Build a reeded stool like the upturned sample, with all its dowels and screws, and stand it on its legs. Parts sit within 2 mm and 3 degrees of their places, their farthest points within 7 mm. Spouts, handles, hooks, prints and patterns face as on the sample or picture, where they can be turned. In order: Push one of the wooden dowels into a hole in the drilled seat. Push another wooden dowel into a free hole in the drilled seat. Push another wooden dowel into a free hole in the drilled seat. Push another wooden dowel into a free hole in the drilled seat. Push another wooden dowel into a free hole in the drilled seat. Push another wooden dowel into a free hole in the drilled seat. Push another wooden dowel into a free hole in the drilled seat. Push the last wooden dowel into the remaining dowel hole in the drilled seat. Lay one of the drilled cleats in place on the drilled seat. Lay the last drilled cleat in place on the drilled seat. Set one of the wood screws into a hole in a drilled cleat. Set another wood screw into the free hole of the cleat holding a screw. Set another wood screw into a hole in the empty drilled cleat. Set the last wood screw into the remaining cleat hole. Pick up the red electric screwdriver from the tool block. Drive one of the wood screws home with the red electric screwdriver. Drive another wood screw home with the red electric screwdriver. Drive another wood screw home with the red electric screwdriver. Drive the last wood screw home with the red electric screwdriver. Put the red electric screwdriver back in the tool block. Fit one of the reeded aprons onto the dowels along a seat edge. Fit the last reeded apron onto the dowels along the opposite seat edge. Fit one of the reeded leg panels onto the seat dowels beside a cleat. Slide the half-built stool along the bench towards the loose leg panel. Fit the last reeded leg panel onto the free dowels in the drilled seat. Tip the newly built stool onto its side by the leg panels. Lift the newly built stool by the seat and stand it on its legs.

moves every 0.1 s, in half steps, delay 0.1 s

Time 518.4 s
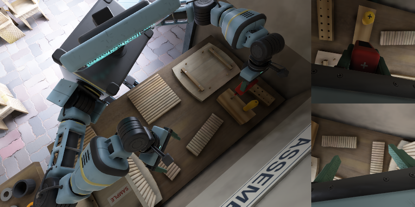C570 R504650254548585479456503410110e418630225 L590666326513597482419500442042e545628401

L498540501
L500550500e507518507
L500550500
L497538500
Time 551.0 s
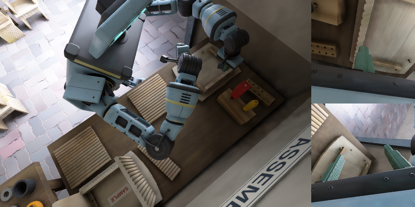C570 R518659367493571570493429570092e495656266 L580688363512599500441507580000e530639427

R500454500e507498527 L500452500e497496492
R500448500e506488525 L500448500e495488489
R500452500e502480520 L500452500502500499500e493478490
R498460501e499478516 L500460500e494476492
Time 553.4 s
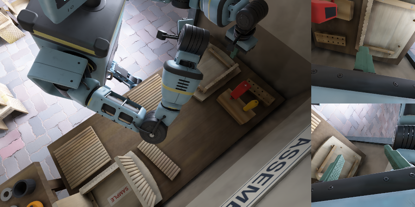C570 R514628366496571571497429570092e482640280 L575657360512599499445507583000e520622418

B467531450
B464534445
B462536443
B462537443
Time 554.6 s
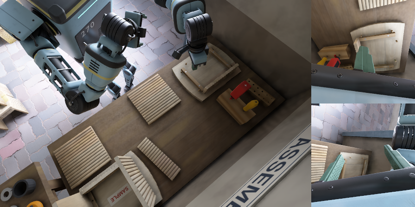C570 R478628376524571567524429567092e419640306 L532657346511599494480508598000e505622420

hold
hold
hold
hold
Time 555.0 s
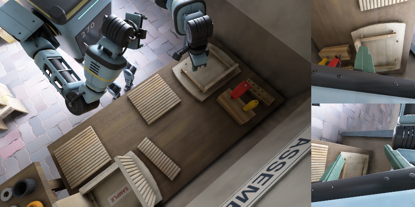C570 R479628375523571567524429567092e419640305 L533657346511599495480507598000e505622420

hold
R501516477497502502496
R501532456492504506500
R499548432487506506500
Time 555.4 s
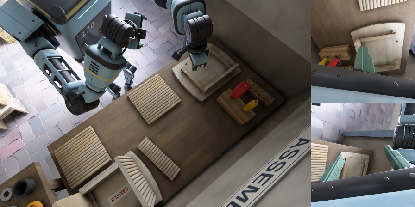C570 R479630372523572565525431568088e417641304 L533657346511599495480507598000e505622420

R499558415486508508500
R500564407484510509500
R501566404482510510500
R499566405482510510500
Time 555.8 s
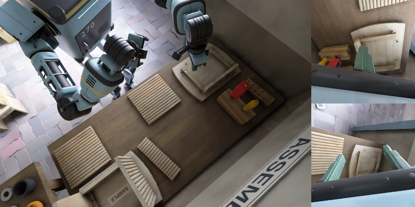C570 R478643354522580555534440573088e407643298 L533657346511599495480507598000e505622420

R499566405482510510500
R499566405482508510500
R499566405482508510500
R499564405482510510500
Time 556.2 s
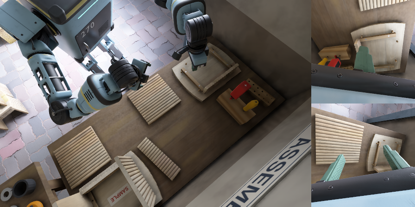C570 R478657333519588543543453577088e400645295 L533657346511599495480507598000e505622420

R499564405482510510500
R499566405482510510500
R499566405482510510500
R499564405482510510500
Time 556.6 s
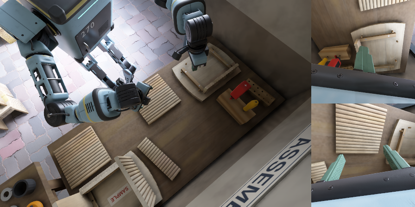C570 R477672312515594531552466579088e397645294 L533657346511599495480507598000e505622420

R499562405482510510500
R499564405481510508500
R500564407481508508500e511492502
R499562408482508510500
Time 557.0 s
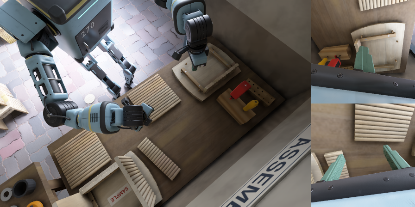C570 R477686291509598518560481578088e398645294 L533657346511599495480507598000e505622420

R500558410482510510500
R500556417483508507500
R503550427485506506500
R501538443489506505500
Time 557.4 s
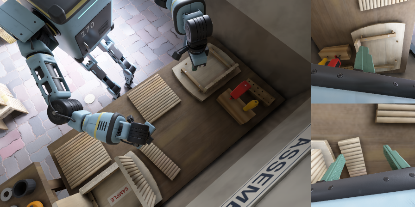C570 R476699272502600505565494576088e404644297 L533657346511599495480507598000e505622420

R503526459491506504500
R504512478
R501504494
R500500500
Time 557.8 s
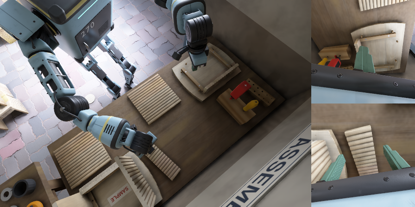C570 R476704264500600500568500574088e408643299 L533657346511599495480507598000e505622420

hold
R502504499
R502522496
R501542494
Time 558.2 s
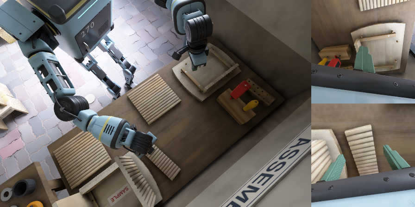C570 R476704264500600500568500574088e409644300 L533657346511599495480507598000e505622420

R500558493
R500562493
R502552496500502500500
R502538499
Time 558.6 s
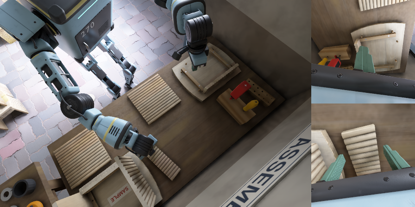C570 R476717262500600500568500574088e414647304 L533657346511599495480507598000e505622420

R500518500
hold
hold
R500500500499500498460
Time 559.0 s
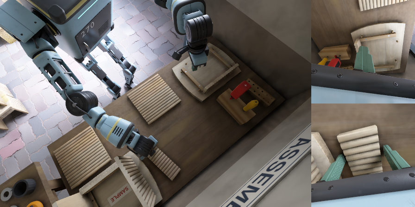C570 R476720262500600500568500573088e415648305 L533657346511599495480507598000e505622420

R500500500500500500460
R500500500500500500460
R502500499500500500490
R502500499500500500490
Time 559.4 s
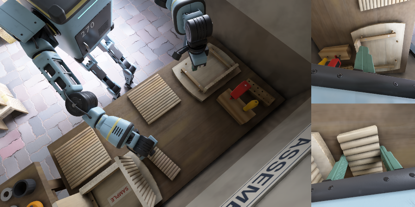C570 R476720262500600500568500573071e415648305 L533657346511599495480507598000e505622420

R500500500500500500490
hold
hold
hold
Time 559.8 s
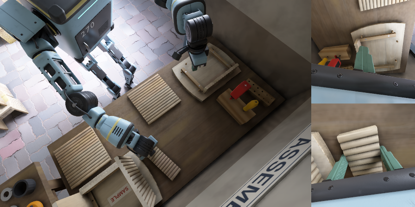C570 R476720262500600500568500573071e415648305 L533657346511599495480507598000e505622420

hold
R500474500 L501504502498494504538
R503450500500502500500 L503508500499486508500
R511442509502512499500 L506510501498478514500
R519452523503524500500 L504512499497472517500
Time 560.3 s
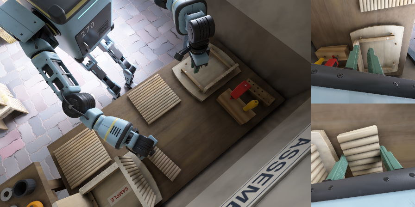C570 R477712263500600501571499571071e412646303 L534658346505600494470507595035e504622419

R522466528506532501500 L506514501497470520500
R526476530506536501500 L503514500497470520500
R526484533507536503500 L503514500497470520500
R524484534507536503500 L502514499495470521500
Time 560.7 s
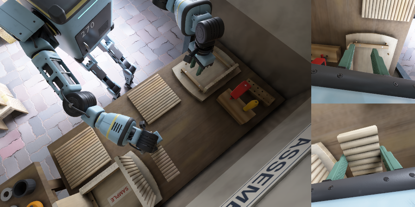C570 R482707270499600506587498550071e416644305 L535661346492599492448503586038e502621417

R523484533506536501500 L500512497495470521500
R522484531507536500500 L499510498497470520500
R522484531508536501500 L498508497497472520500
R522484531510536503500 L496510498497472520500
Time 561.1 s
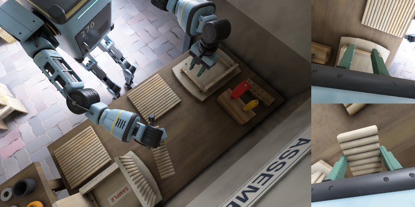C570 R487704277501599512597497524071e419643307 L534664345480597485430496572038e501621416

R522482531508536504500 L493508497497470520500
R518484529507536503500 L492508499496470522500
R516484530508534501500 L488506496496472522500
R513486530510534503500e506494498 L485506496498472521500
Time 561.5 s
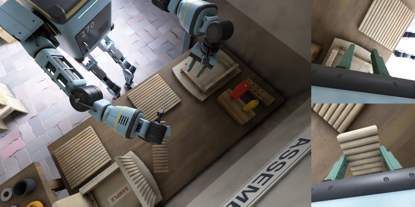C570 R491700283503598519600498496071e421643309 L532665345469592477418486555038e503624418

R516484530511536505500e507492503 L480504497497472524500
R515482528511536505500e504500502 L477502499497472524500
R513484530511534505500e500506500 L471502501499472523500
R513484530510534503500e496506498 L465500503500472524500
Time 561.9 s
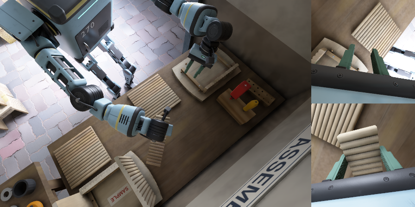C570 R495697290506596526595503470071e422642309 L527666344460586469411472536038e506634424

R511484529511536505500e494506499 L459496504500474524500
R511484529511536505500e493508497 L454494508502474523500
R510486528511534505500 L446496514504474527500
R508484526512534504500 L442492519506474525500e503558542
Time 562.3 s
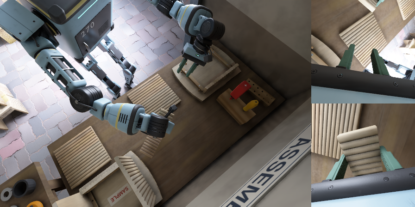C570 R497694296511594532584509446071e421644308 L517665346452578461412455518038e507646431

R507484527513534505500 L437490525507474524500
R505484528512534506500 L431492531510474525500
R505482528512534506500 L433490537512474524500
R504486527513534505500 L435492543513474522500
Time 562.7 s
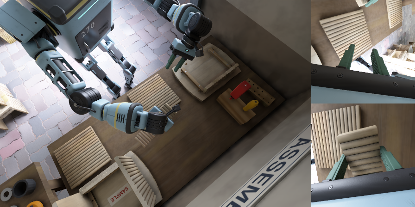C570 R499690302516591538566518427071e418648307 L503663353447573456420440497038e506659441

R504484527513534505500 L437492546515474521500
R501484526515534507500 L441494549517474520500
R501484526515534507500 L447494550518476519500e494526543
R500486524515534507500 L451496549517478517500e507512551
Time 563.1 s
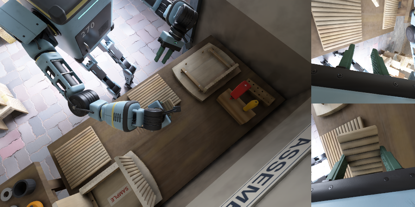C570 R499687308523588542544529415071e414652307 L490662363446571454432431474038e504667450

R498484526515534507500 L459498546516478516500e507508549
R497486527515534507500 L464502543515480514500
R496484525515534507500 L473498534512486511500
R493486525516532508500 L480500524510490508500
